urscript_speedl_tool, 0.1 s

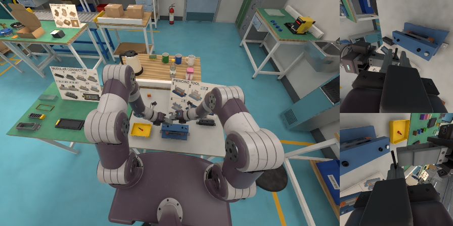R 13 703 408, -71 67 23, -70 -70 -11, 5. L -4 698 372, 72 69 4, -68 69 24, 24. Base. Camera 913, 0 84 54, 100 0 0

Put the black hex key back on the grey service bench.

speedl(in_tool([0.000, 0.000, 0.000, 0.00, 0.00, 0.00]), a=5) # right
rq_move(255) # right
speedl(in_tool([0.003, -0.005, 0.039, 0.03, 0.01, -0.05]), a=5) # left
rq_move(191) # left
set_base([0.000, 0.000, 0.00])
